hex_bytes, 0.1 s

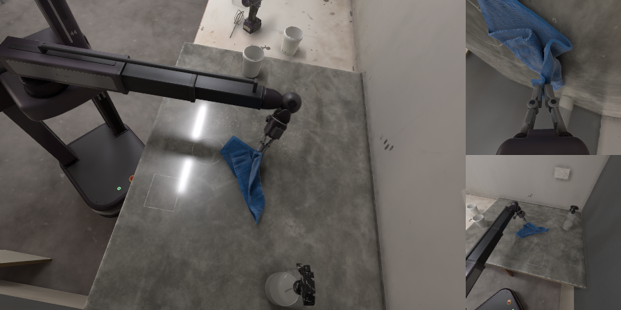R 170 823 461, -42 71 -57, 90 40 -16, 3. Camera 1809, 7 88 47, 100 -8 0

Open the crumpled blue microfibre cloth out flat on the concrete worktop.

7D88D47CA80681E8C3FE6
